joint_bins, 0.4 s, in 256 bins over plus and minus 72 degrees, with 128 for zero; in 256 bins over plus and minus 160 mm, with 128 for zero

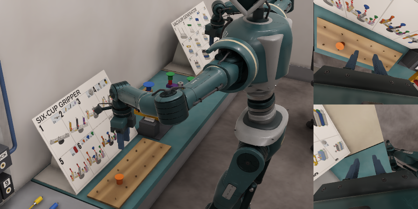R joints 69 93 -75 121 -92 85 -52, 325 -419 172, 0 0 -100, -98 17 0, 39. L joints 92 83 -108 115 -96 75 -138, 360 396 114, -1 -1 -100, 17 -99 1, 42. Torso joints 481. Base. Camera -351 1486 1027, 40 -76 -50, -88 -47 0

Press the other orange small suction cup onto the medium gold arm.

128 128 128 128 128 128 128 90 120 141 126 115 128 117 109 98 128 128 128 128
